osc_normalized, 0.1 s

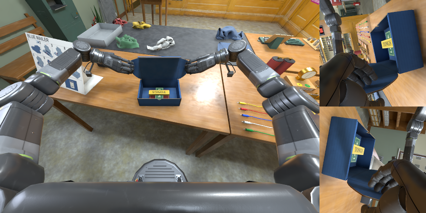R 625 -177 161, 61 55 -58, -67 74 0, 34, tips 15 22 125, 21 71 125, 4 71 125, -13 72 122, -27 74 109. L 626 183 160, 60 -55 -57, 67 74 0, 34, tips 15 -22 124, 21 -72 125, 4 -71 125, -12 -72 122, -28 -74 109. Base. Head 0 53. Camera 89 0 548, 57 0 -82, 0 -100 0

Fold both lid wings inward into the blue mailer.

[-0.003, 0.029, 0.002, 0.000, 0.000, 0.000, 0.29, 0.000, 0.000, 0.000, 0.000, 0.000, 0.000, 0.000, 0.000, 0.000, 0.000, 0.000, 0.000, 0.000, 0.000, 0.000, 0.000, -0.027, -0.003, 0.000, 0.000, 0.000, 0.27, 0.000, 0.000, 0.000, 0.000, 0.000, 0.000, 0.000, 0.000, 0.000, 0.000, 0.000, 0.000, 0.000, 0.000, 0.000, 0.000, 0.000, 0.000, 0.000, 0.000]
